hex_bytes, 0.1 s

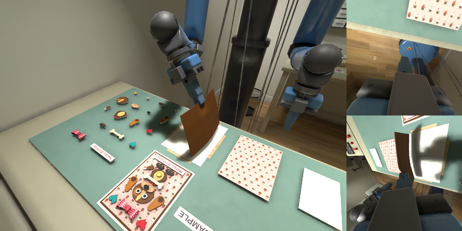R 80 266 441, 46 82 -34, -66 57 48, 1. L 391 367 451, 0 100 0, -81 0 58, 0. Base. Camera 423, 1 59 81, 100 -1 0

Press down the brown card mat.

7F583A840800800800FFF8408548027E48007FFFFF800800800
